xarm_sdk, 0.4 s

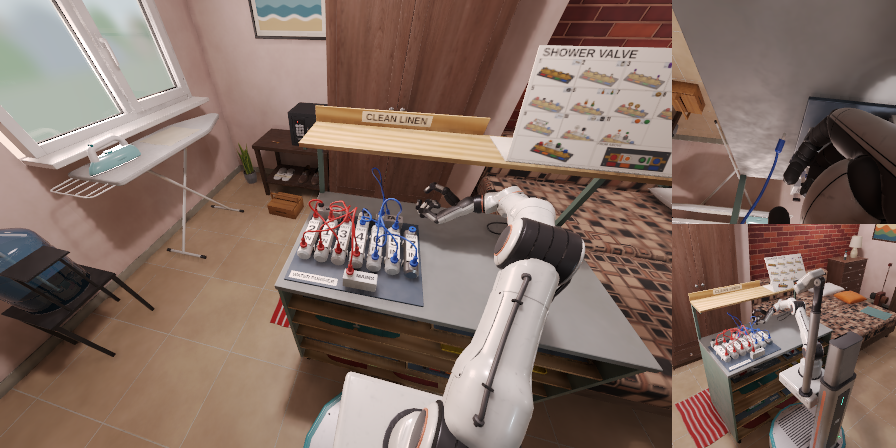R 818 17 1005, 45 88 17, -24 30 -93, 16, tips 24 40 155, 24 93 157, 9 61 105, -14 57 94, -30 56 85. Base. Head 14 43. Camera 23 175 1541, 71 17 -69, 23 -97 0
arm.set_servo_cartesian([817.8, 16.8, 1004.7, -79.8, 19.9, -23.8])
arm.set_gripper_position(97)
arm.move_thumb(24.4, 40.3, 154.8)
arm.move_index(24.2, 92.9, 156.7)
arm.move_middle(9.1, 61.4, 105.0)
arm.move_ring(-13.9, 56.9, 93.9)
arm.move_little(-30.0, 55.5, 84.6)
base.move(0.0, 0.0, 0.0)
head.move(13.5, 43.4)

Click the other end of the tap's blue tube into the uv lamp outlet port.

arm.set_servo_cartesian([824.4, 12.9, 989.4, -81.7, -5.3, -14.8])
arm.set_gripper_position(99)
arm.move_thumb(24.3, 40.3, 154.8)
arm.move_index(24.1, 92.5, 156.6)
arm.move_middle(9.1, 61.6, 105.3)
arm.move_ring(-13.9, 56.9, 94.2)
arm.move_little(-30.4, 55.9, 84.0)
base.move(-0.2, 0.1, 0.0)
